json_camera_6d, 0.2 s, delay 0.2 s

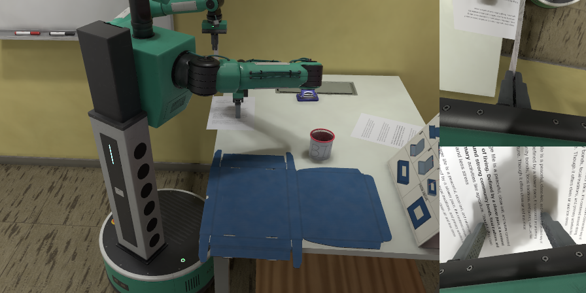R 84 -168 1950, 2 81 59, 2 -59 81, 85. L -23 -461 1952, 1 81 59, -100 -4 7, 2. Base. Camera 1030, -2 -81 -59
{"right": {"position": [0.084, -0.168, 1.950], "rotation": [-1.000, 0.003, 0.028, 0.021, -0.592, 0.806], "gripper": 0.085}, "left": {"position": [-0.023, -0.461, 1.952], "rotation": [-0.084, 0.586, -0.806, -0.996, -0.043, 0.073], "gripper": 0.002}, "base": [0.000, 0.000, 0.000]}

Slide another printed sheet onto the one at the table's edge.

{"right": {"position": [0.101, -0.207, 1.917], "rotation": [-1.000, -0.018, 0.013, 0.021, -0.597, 0.802], "gripper": 0.110}, "left": {"position": [-0.022, -0.461, 1.952], "rotation": [-0.085, 0.586, -0.806, -0.996, -0.044, 0.074], "gripper": 0.000}, "base": [0.000, 0.000, 0.000]}
